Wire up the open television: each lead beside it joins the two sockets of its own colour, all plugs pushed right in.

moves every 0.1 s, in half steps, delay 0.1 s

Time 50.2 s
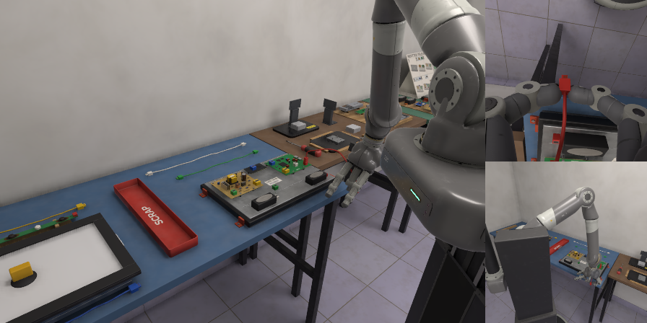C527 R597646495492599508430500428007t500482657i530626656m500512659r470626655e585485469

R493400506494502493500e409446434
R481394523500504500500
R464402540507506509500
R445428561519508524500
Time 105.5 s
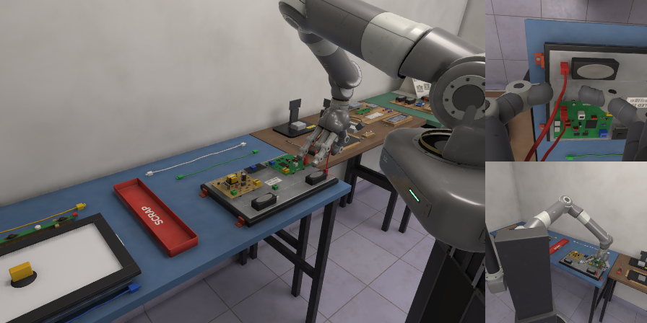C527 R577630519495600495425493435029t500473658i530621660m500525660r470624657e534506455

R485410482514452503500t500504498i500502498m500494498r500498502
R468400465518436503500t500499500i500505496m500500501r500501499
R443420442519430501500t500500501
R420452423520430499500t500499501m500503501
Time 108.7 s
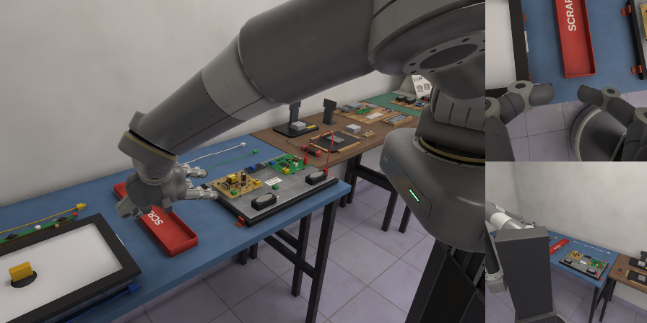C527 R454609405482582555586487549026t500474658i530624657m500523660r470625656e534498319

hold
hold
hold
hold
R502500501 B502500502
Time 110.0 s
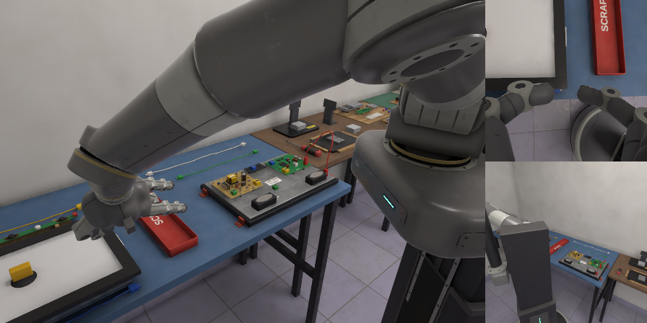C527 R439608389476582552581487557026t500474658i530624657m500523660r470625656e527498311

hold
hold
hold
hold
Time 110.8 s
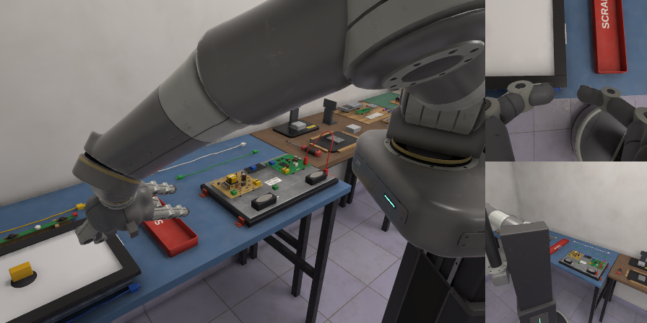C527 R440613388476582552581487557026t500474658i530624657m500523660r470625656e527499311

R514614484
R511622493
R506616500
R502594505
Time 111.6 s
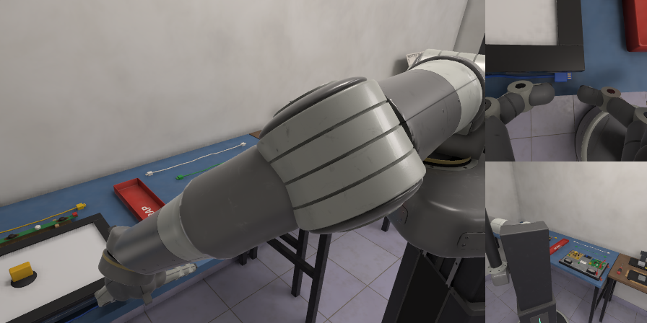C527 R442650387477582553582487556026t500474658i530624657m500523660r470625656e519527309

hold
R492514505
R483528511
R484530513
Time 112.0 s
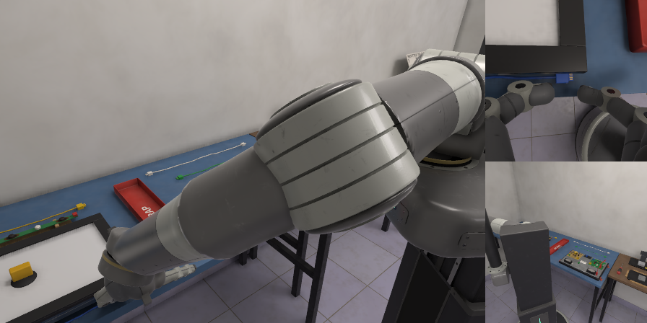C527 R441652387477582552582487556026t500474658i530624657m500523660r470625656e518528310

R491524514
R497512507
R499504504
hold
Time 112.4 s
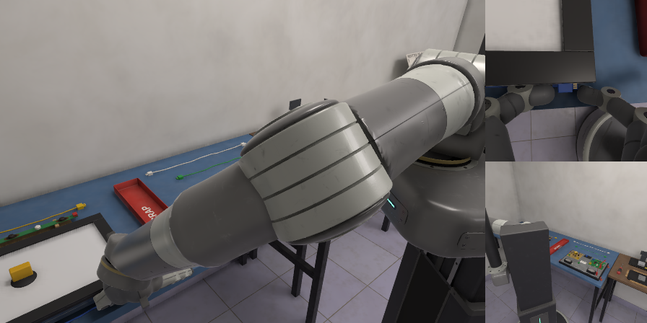C527 R440656389477582552581487556026t500474658i530624657m500523660r470625656e516533312

hold
hold
Rt500504500m500496500
Rt500505500m500495500
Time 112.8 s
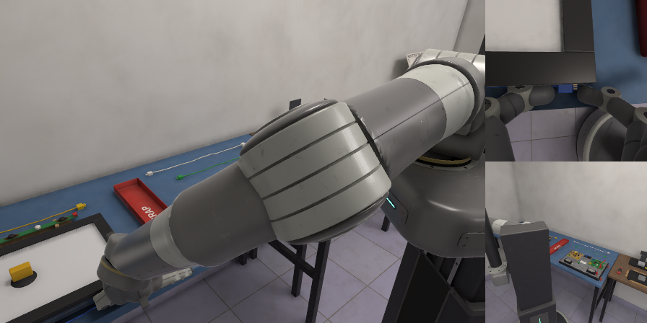C527 R439657390477582552581487556026t500474658i530624657m500523660r470625656e515533313

hold
Rt500504500m500495500
Rt500503500m500495500
Rt500503500m500495500
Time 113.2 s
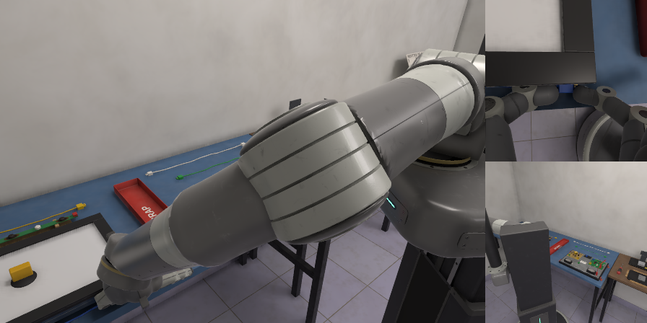C527 R439657390477582552581487556015t500479658i530624657m500518660r470625656e515533313

Rt500504500m500495500
Rt500504500m500499500
Rt500501499m500497499r500499501
Rt500502498i500497503m500494497r500495504
Ri500494505r500493506
Rt500503498i500493506m500493497r500493506
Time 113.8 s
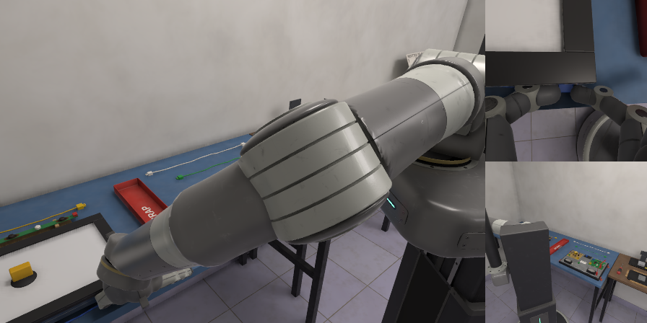C527 R439656389477582552581487556011t500481658i530624658m500515661r470624657e515533312

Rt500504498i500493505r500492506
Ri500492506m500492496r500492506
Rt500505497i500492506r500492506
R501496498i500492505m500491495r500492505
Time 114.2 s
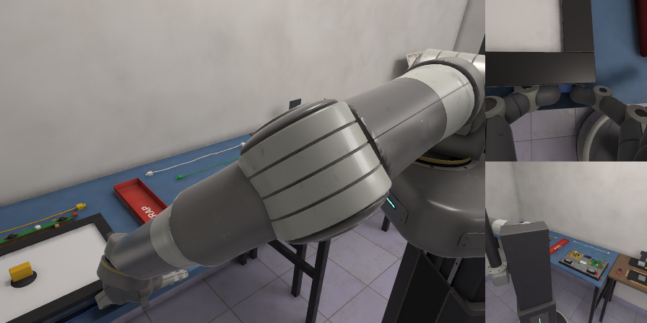C527 R439656390477582552581487556011t500481658i530615665m500515661r470614665e515533313

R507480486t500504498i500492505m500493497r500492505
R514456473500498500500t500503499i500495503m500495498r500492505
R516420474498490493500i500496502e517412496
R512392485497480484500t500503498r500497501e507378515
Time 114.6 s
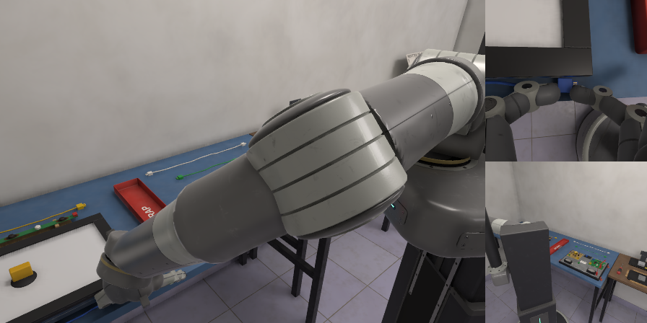C527 R441652386476582552581487557010t500481658i530606671m500515661r470605671e518528310

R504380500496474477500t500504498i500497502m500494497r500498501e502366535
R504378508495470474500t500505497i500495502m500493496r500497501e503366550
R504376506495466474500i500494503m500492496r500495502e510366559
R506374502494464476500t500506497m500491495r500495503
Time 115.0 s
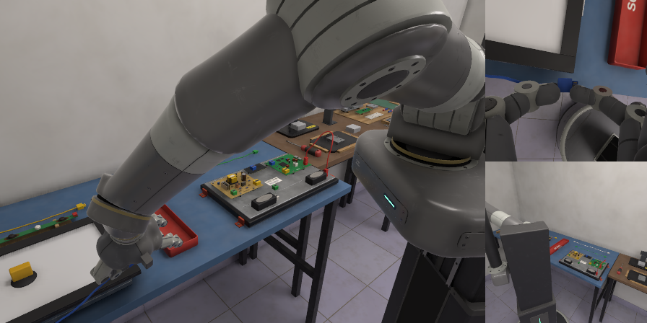C527 R443627385479587545566479572010t500481658i530603673m500514661r470602673e520500317

R510370495494464476500i500496502r500496502
R515370489492464476500r500497502
R522374491492460476500i500497501
R530380499491458478500
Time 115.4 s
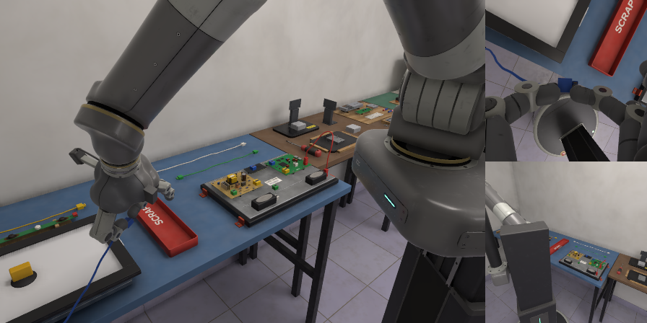C527 R445599383483592535539474588010t500481658i530597675m500514660r470596676e528472330

R544396521489456477500
R561420548489452477500
R571446573489452479500
R579470591488456481500
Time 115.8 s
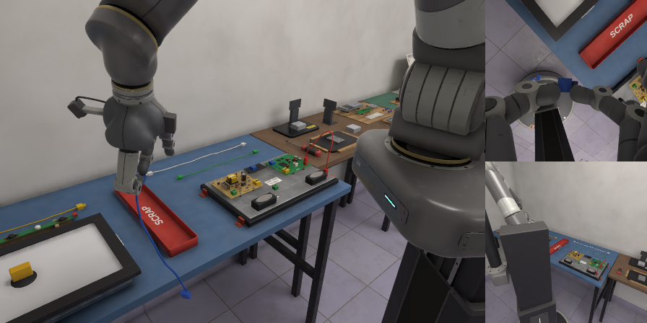C527 R455577387488597523502477597010t500481659i530595676m500514660r470595676e541452350

R584488600487458484500
R586498602488458487500
R583500604488458487500
R582500601487460489500
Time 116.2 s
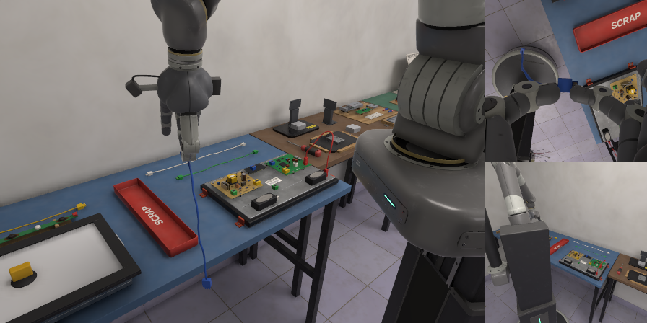C527 R474573408494599510467488594010t500481659i530595676m500514660r470595676e550442372

R573500591488464491500
R557500570492472493500
R536500546496480494500
R515500518
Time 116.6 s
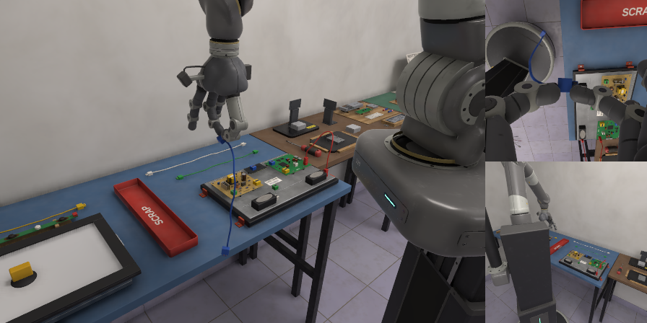C527 R490573427498600500443499582010t500481659i530595676m500514660r470595676e554440383

R503500503
Rt500504497m500493497r500499500
Rt500503498i500501500m500496498r500501499
Ri500505498r500505497
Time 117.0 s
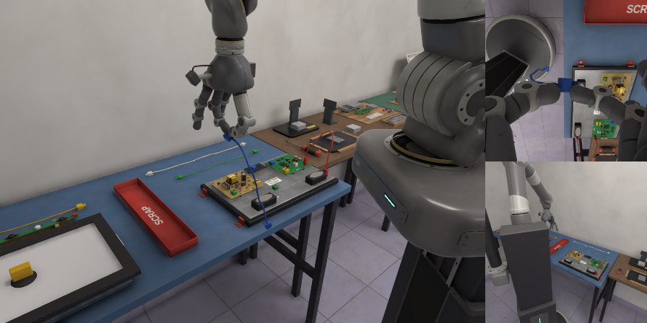C527 R492573429500600500440500580010t500481659i530595676m500514660r470595676e553440384

Ri500507497r500507496
Ri500507497r500507497
hold
Ri500503498r500504498
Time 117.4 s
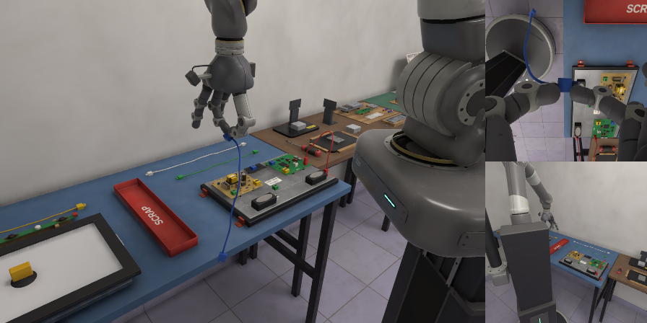C527 R492573429500600500440500580010t500481658i530601673m500514660r470600673e553440384

hold
hold
hold
hold
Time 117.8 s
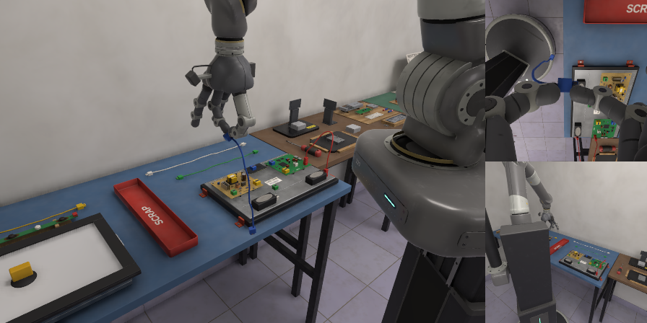C527 R492573429500600500440500580010t500481658i530604672m500514660r470604671e553440384

hold
hold
hold
hold
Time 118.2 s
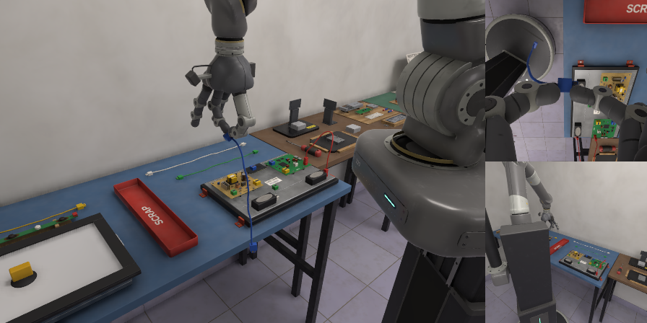C527 R492573429500600500440500580010t500481658i530604672m500514660r470604671e553440384

hold
hold
hold
hold
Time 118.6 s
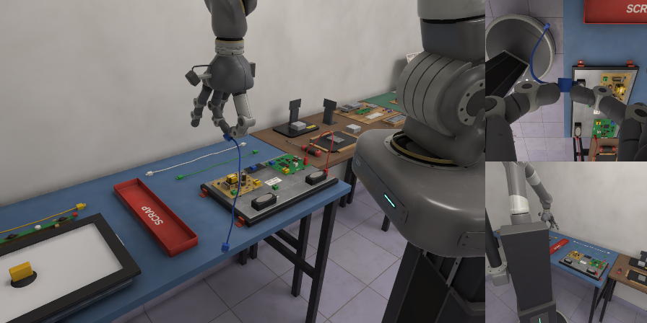C527 R492573429500600500440500580010t500481658i530604672m500514660r470604671e553440384

hold
R497530501
R496562500
R493588502i500501500
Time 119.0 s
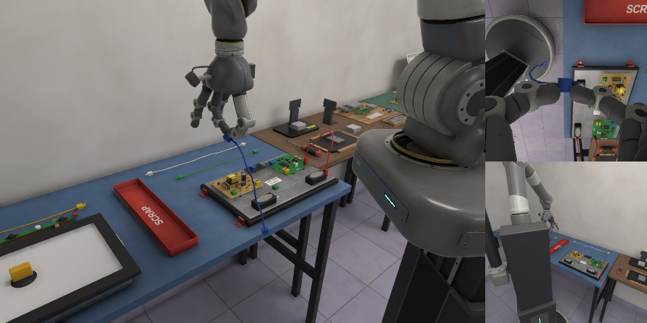C527 R492575429500600500440500580010t500481658i530604672m500514660r470604671e551441384

R492600505t500504497i500499501m500495497r500498501
R489606513498500506500i500495502m500494497r500495503
R483604522497500509500t500505497i500494503m500493497r500493504e421550545
R477596534493500514500i500494503m500492496r500493503e430554561
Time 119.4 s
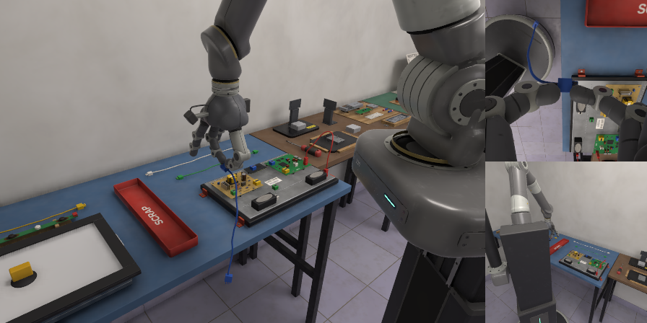C527 R490597430499600499440500580010t500481658i530603672m500515660r470603672e532450386

R469590542490500522500t500506497i500495502m500491496r500495502e441554578
R465582547490500526500i500496502e455554592
R466578551490500528500r500499501e463558599
R463576554489500530500r500499501e470568604
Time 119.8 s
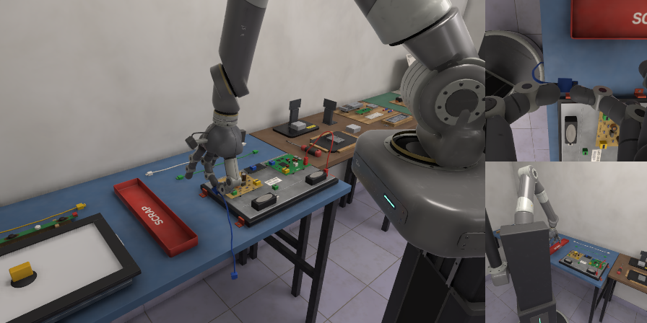C527 R483617438487599493440498580010t500481658i530596675m500514661r470596675e518463402

R457576557488502532500e483574615
R457576559486502531500
R456578560486500531500
R455582558488500532500
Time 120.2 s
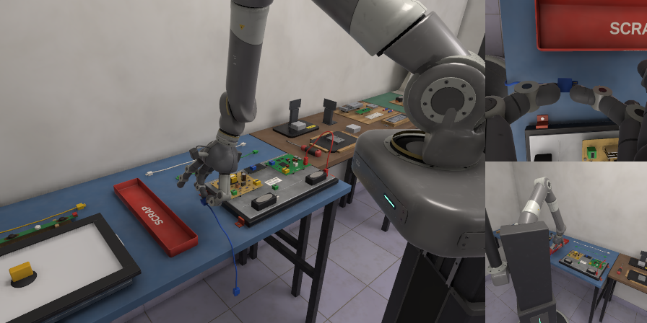C527 R474634450467593484441493580010t500481658i530595676m500514661r470595676e513479426

R456582556489502530500
R463572548492502522500
R474558535
R484536520500502506500
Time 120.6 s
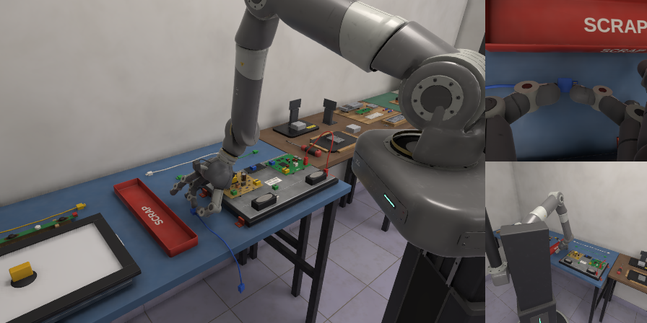C527 R465652462450583476443489581010t500481658i530595676m500514661r470595676e514502446

R493516506499502502500
hold
hold
hold
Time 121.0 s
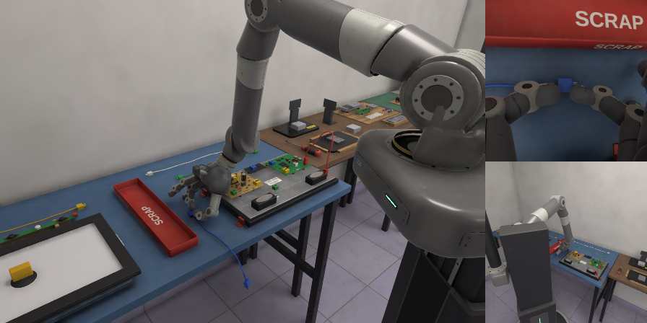C527 R463655464446582479444484581010t500481658i530595676m500514661r470596676e514506448

hold
hold
hold
R499512504489500496500t500504498m500493496
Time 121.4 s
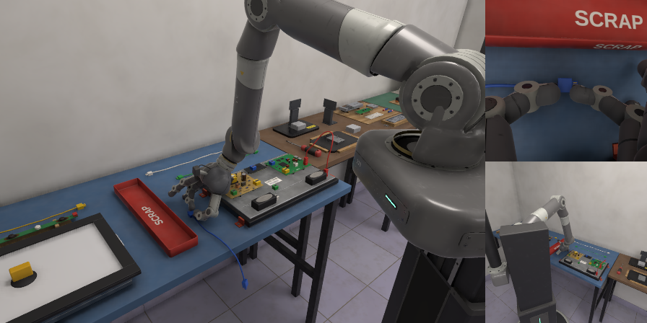C527 R463655464446582479444484581010t500481658i530595676m500514661r470596676e515506448

R498516506488500493500t500501499m500497499
Rt500499500m500501500
R500516506t500498500m500502500r500499500
R502512507487500495500t500496500m500504500
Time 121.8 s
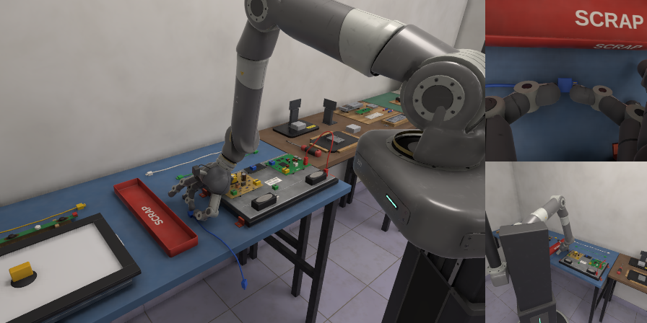C527 R463655464447582479444484581010t500481658i530595676m500514661r470596675e514506448

R505506508t500495500m500505500
R513494511t500490500i500514492m500512499r500508496
R519480513t500492500i500517491r500518490
R523466513t500495500i500517490m500507500r500523486
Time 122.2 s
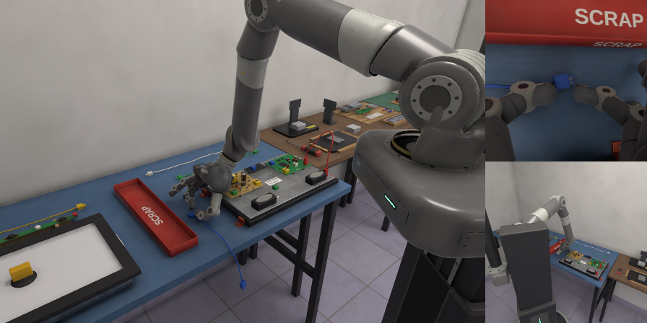C527 R464655465448582477443486581021t500476658i530597675m500520661r470598674e515506448

R522462510i500515490m500503500r500520486
R514476507i500513490r500512491
Ri500510492r500506495
Ri500506495
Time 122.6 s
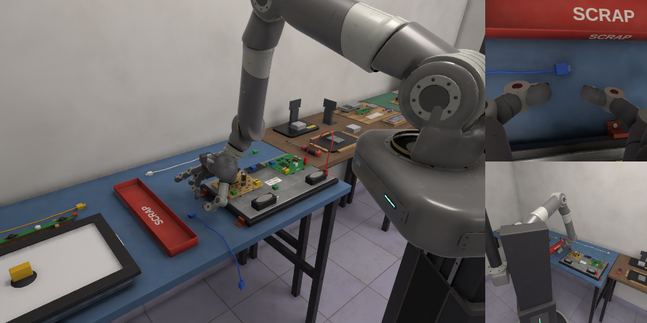C527 R469648468448582475443489582033t500471658i530618662m500527660r470621660e517501449

Rr500501499
R501494498500498500500
R501468496511486500500i500501499
R502436494522470498500
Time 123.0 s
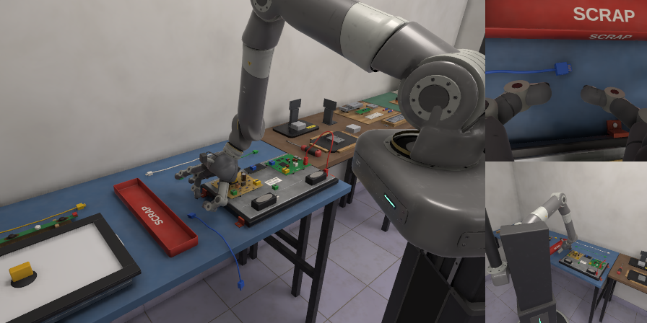C527 R469648467449582474443490581033t500471658i530624657m500527660r470624657e517501448

R509406482534452495500
R519394466541438492500
R538422437544430491500
R556462408540426489500
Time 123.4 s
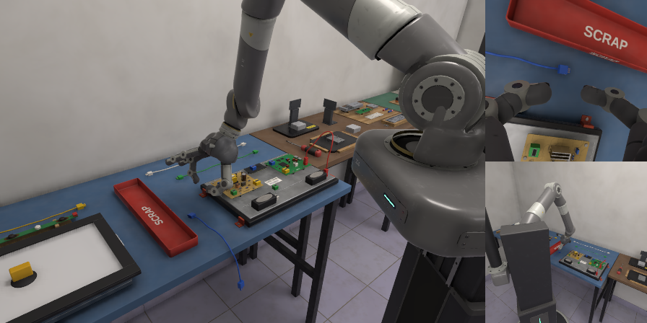C527 R471630464459589479419475554033t500471658i530625657m500527660r470624657e519481436

R566492392535426487500
R567508388531430486500
R570514387527432485500
R570516387525432484500e495478445
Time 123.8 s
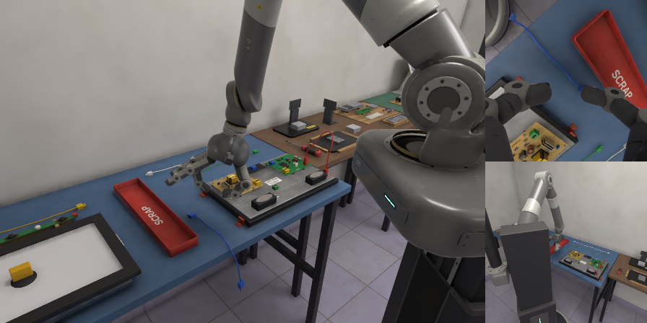C527 R485626442476596488403475496033t500471658i530625657m500528660r470624657e523467422

R565524394521434484500e492492465
R562532403518440485500e493508506
R549538431514456490500
R530540460510474497500
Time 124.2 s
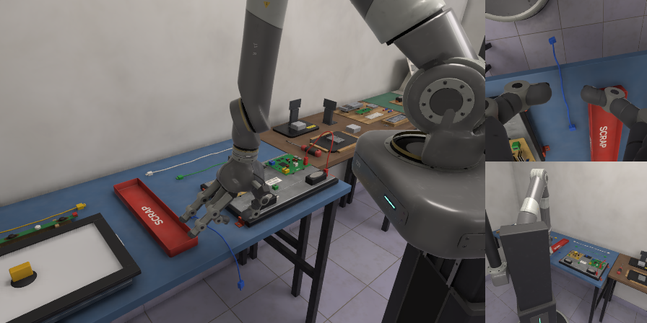C527 R499631419491600497416491447033t500471658i530625657m500528660r470624657e523465418

R516540474506484502500e493550566
R511540476506486502500e482550542
R511540476507486503500e475550527
R511548481509486505500e467560526
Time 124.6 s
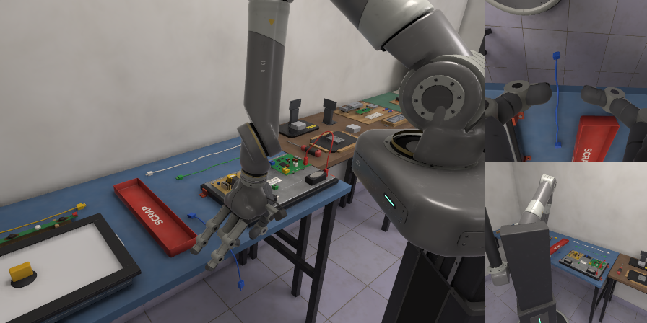C527 R504640412492600502426495433033t500471658i530625657m500528660r470624657e521475431

R508570490510490512500e454590532
R503588497511496517500e445614528
R499584497509498516500e449608515
R498568499507498515500e465596513
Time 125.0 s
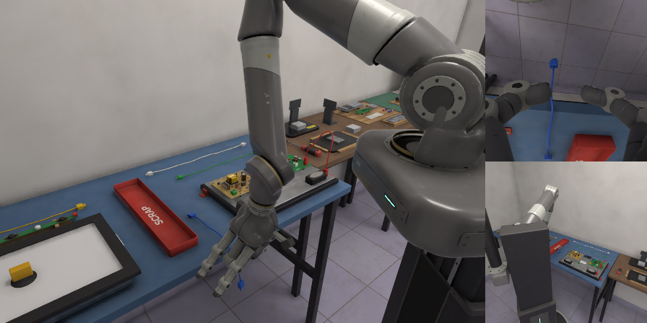C527 R505654409484598509431495428033t500471658i530625657m500528660r470624657e511494436

R501542503505500510500e484564513
R503516503
hold
hold
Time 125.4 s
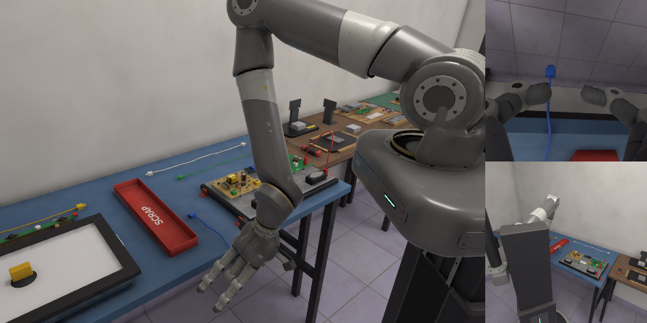C527 R505664409477597512432493427033t500471658i530625657m500528660r470624657e506507439

R503520510499494497500
R503540520494486493500
R503548527492484493500
R502546529492484493500e516530532
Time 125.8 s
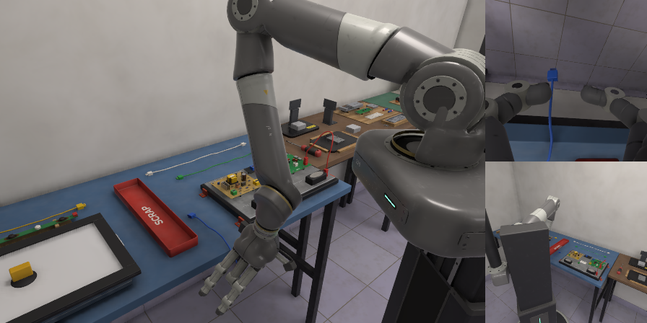C527 R505669411479597509435493424033t500471658i530625657m500528660r470624657e506510440

R501546526492486493500e515530529
R492544527493488495500
R481538523494494498500
R474528518498498499500
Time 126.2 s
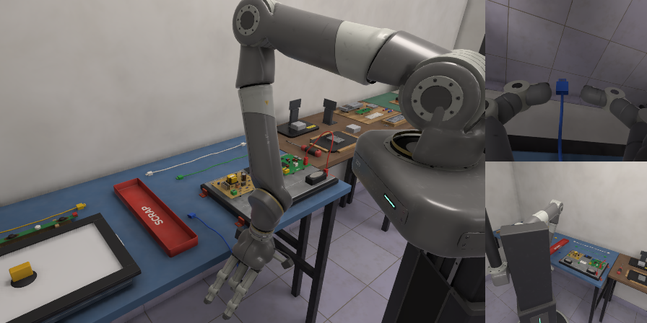C527 R505679417483598502444491418033t500471658i530625657m500528660r470624657e509517446

R483514511
R495504502
hold
hold
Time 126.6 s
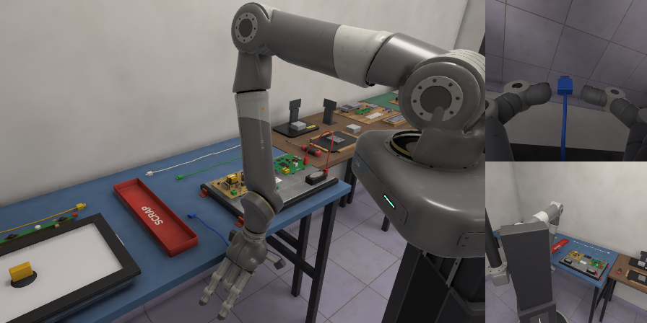C527 R501683420483599500445491417033t500471658i530625657m500528660r470624657e508520446

R500500500498500499500t500504500m500496500
R499502502t500505500m500495500
Rm500495500
Rt500504500m500495500
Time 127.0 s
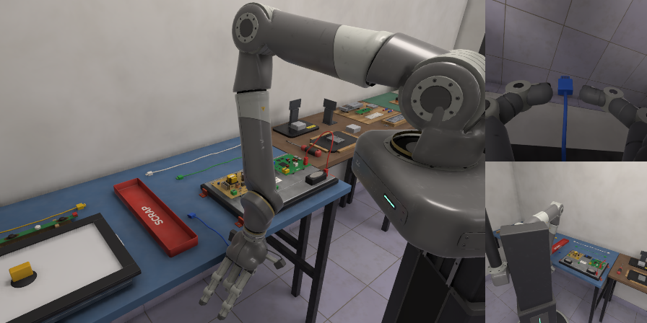C527 R501683420483599500445490417029t500473658i530625657m500525660r470624657e509520446

Rm500495500
Rt500503500m500495500
Rt500503500m500495500
Rt500504500m500495500
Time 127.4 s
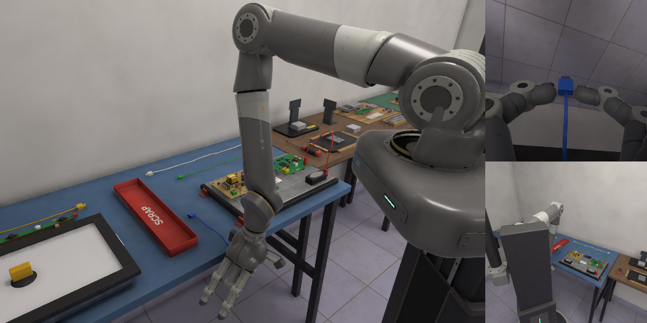C527 R501683420483599500445490417019t500477658i530625657m500519660r470624657e509520446

Rt500504499m500495500
Rt500503497i500499501m500493496r500499501
Rt500511493i500493506m500481488r500494505
Rt500518488m500471479r500493506
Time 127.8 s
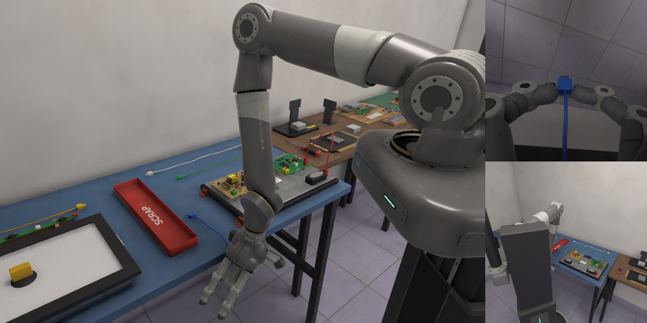C527 R501683420483599500445490417014t500479659i530625657m500516661r470624657e509520446

Rt500519488i500492506m500470478r500492506
Rt500520488i500492506m500469479r500492506
Ri500492506r500492506
Rt500520488i500492505r500492505
